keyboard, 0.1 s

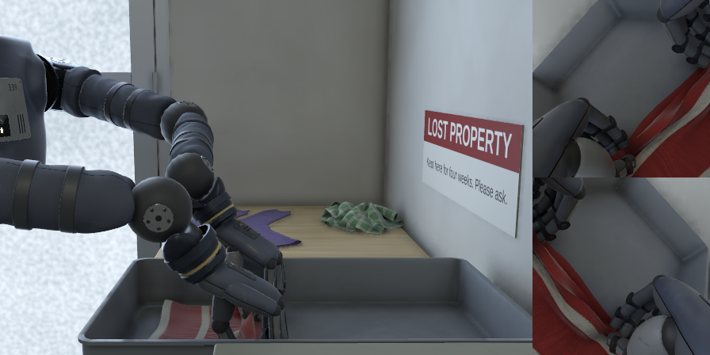R -21 332 689, 0 100 0, 97 0 24, 2, tips 17 37 122, 21 55 124, 5 53 125, -13 56 122, -30 58 111. L -19 332 850, 0 100 0, -96 0 27, 1, tips 17 -38 122, 21 -55 125, 4 -53 125, -13 -57 123, -30 -58 111. Base. Camera 355, 0 15 99, 100 0 0

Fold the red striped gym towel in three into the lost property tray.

R> d1 r4 z42 thumb 0 -2 0 index -1 0 -1 middle 0 3 -1 little 0 -2 0 L> r4 z42 thumb 0 1 0 index 0 0 -1 middle 0 1 -1 ring 0 -5 -1
